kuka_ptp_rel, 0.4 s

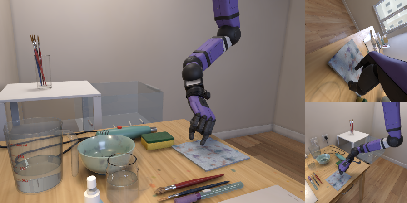R joints -105 -27 96 -42 -35 -52, -205 166 27, -3 34 -94, -100 -9 0, 18, tips 14 22 122, 15 73 123, 6 36 87, -9 31 78, -18 32 70. Torso joints 517. Camera -819 601 327, 89 -39 -23, -40 -92 2

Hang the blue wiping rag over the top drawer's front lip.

PTP_REL {A1 0.01, A2 0.59, A3 -2.00, A4 0.62, A5 1.04, A6 -1.12}
